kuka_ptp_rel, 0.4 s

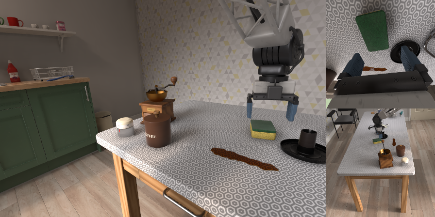R joints -34 43 13 67 0 57 -29, 927 601 81, 0 0 -100, 89 -46 0, 94. Camera 591 157 249, 3 96 -27, 100 -5 -6

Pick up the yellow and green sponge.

PTP_REL {A1 -0.62, A2 2.39, A3 -0.17, A4 -2.13, A5 0.76, A6 -0.34, A7 0.22}
